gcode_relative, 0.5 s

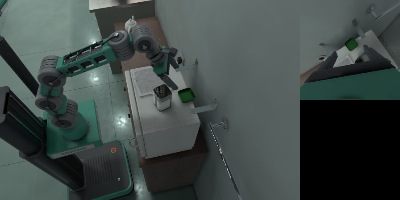R 605 -80 1307, 49 -6 -87, -36 -92 -14, 100. Camera 367 -656 2020, 11 56 -82, 96 -27 -5

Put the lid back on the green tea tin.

G91 G1 X10.2 Y-0.1 Z3.3 A9.2 B1.2 C-18.2 S99.9
